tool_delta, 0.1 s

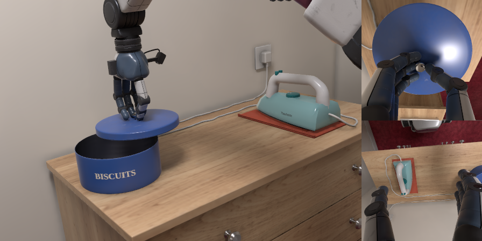R 282 40 1011, 0 100 0, -81 0 -58, 126, tips 0 -75 145, 23 74 147, 0 74 147, -23 74 147. L -129 280 937, 0 100 0, 56 0 -83, 16, tips 0 15 144, 23 -10 145, 0 -19 147, -23 -11 145. Camera 426, -3 31 95, 100 8 0

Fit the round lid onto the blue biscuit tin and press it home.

R500500500 L460498507500500500485t500493498i500501500m500511497
